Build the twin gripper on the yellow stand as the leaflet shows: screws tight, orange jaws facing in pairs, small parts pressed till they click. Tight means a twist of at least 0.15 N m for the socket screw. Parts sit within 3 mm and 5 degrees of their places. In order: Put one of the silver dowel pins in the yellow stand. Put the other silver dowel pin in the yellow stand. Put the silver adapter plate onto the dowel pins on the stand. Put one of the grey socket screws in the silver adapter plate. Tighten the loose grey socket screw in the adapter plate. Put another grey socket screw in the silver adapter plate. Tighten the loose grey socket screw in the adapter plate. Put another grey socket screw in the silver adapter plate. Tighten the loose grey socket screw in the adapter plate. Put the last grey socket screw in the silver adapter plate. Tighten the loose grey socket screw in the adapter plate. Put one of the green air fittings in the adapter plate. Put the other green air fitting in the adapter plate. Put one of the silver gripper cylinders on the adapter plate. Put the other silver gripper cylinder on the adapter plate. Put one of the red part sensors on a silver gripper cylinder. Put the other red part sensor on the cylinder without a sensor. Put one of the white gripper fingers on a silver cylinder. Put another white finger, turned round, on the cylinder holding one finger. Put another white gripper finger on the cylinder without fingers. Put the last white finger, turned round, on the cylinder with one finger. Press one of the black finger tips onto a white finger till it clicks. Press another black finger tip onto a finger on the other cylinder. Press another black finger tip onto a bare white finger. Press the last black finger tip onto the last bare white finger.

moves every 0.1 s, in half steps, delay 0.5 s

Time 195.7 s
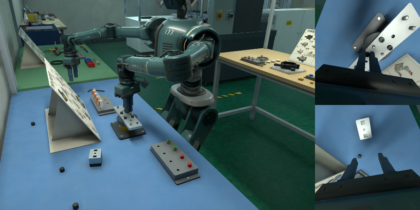C525 R380614587500600500509500600058e428555645 L468619494500600501439501421012e515551437

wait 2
L500496500500500500514
L500496500500500500505
L500498500
hold
L500502500500476500500
Re501500502 L500502500500434500500e498496501
L500500500500404500500
L501498502500396500500
L500500500500394500500
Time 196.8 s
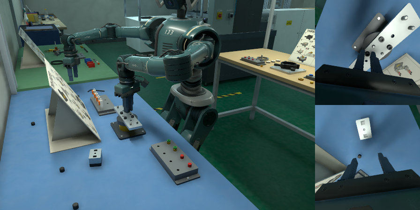C525 R380614587500600500509500600058e428555645 L468618494500600501439500421017e515551436

L500502500500394500500e500504500
L500500500502392499500
L500500500502394499500
L500500500500394500500e500500500
L500500500500394500500
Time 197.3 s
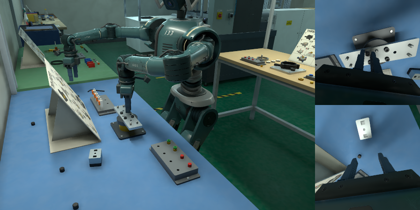C525 R380614587500600500509500600058e428555645 L468618495500600500507500400017e515551437

L500500500500394500500
L502500499500394500500e500502500
L500500500500392500500
L500500500502392499500
L500500500502394499500
